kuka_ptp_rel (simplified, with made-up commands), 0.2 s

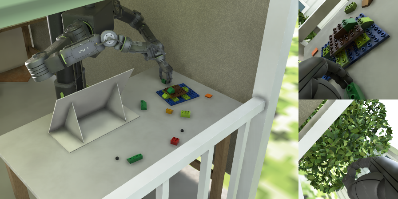R joints 110 97 -88 128 79 -45 23, 472 -340 416, 48 13 -87, 84 22 50, 0, tips 28 65 79, 24 92 102, 5 34 54, -8 32 50, -18 31 46. L joints 19 62 -54 120 34 -43 25, 405 197 17, 1 0 -100, -82 57 0, 46, tips 12 -10 104, 20 -68 105, 6 -68 105, -9 -34 55, -18 -33 49. Torso joints 763. Base. Camera 806 -1604 1077, -22 81 -55, 96 27 0

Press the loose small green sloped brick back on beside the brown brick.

L: PTP_REL {A1 0.18, A2 -0.10, A3 -0.01, A4 -0.08, A5 0.17, A6 -0.11, A7 -0.11}
L: GRIP(39.6)
L: SET_thumb({thumb_x 0.9, thumb_y -4.6, thumb_z 0.0})
L: SET_index({index_x 0.0, index_y 4.2, index_z 0.0})
L: SET_middle({middle_x 0.0, middle_y 3.6, middle_z 0.0})
L: SET_little({little_x 0.2, little_y 1.1, little_z 1.2})
